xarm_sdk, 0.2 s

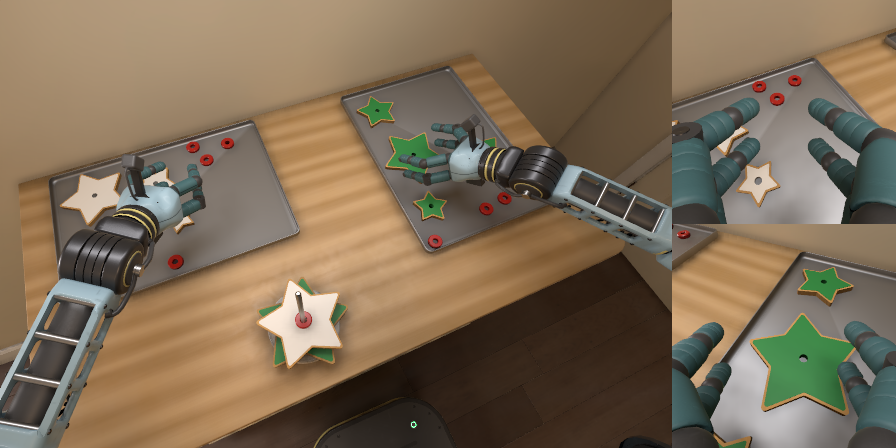R 634 -226 71, 77 39 -50, 45 -89 0, 90, tips 19 -53 131, 19 53 131, -19 54 131, -19 -53 131. L 686 231 133, 78 -37 -50, -42 -91 0, 36, tips 19 26 131, 19 -26 131, -19 -28 132, -19 29 131. Base. Camera 270 129 668, 41 -19 -89, -37 -93 4
right.set_servo_cartesian([634.0, -226.4, 70.9, -179.7, -60.0, 26.4])
right.set_gripper_position(688)
right.move_thumb(18.6, -53.1, 131.2)
right.move_index(18.6, 53.5, 131.4)
right.move_middle(-18.6, 53.6, 131.4)
right.move_ring(-18.6, -53.3, 131.3)
left.set_servo_cartesian([685.9, 230.9, 132.8, -179.8, -59.9, -25.3])
left.set_gripper_position(272)
left.move_thumb(18.6, 25.7, 130.9)
left.move_index(18.6, -26.2, 131.0)
left.move_middle(-18.6, -28.0, 131.5)
left.move_ring(-18.6, 28.5, 131.4)
base.move(0.0, 0.0, 0.0)

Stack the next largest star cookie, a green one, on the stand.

right.set_servo_cartesian([648.4, -243.0, 69.0, -179.6, -59.9, 23.4])
right.set_gripper_position(690)
right.move_thumb(18.6, -53.3, 131.2)
right.move_index(18.6, 53.8, 131.3)
right.move_middle(-18.6, 54.0, 131.3)
right.move_ring(-18.6, -53.7, 131.2)
left.set_servo_cartesian([685.8, 231.1, 132.8, -179.9, -60.0, -25.2])
left.set_gripper_position(271)
left.move_thumb(18.6, 25.5, 131.1)
left.move_index(18.6, -26.5, 131.1)
left.move_middle(-18.6, -28.1, 131.9)
left.move_ring(-18.6, 28.6, 131.4)
base.move(-0.1, -0.1, 0.0)
